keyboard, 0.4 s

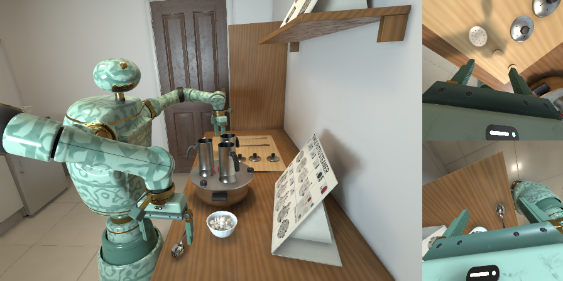R -138 427 477, 0 100 0, -98 0 19, 110. L 27 415 1250, 0 100 -1, 40 0 -92, 76. Base. Camera 1388, -2 33 94, 100 6 0

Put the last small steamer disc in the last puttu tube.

L> d8 f75 w53
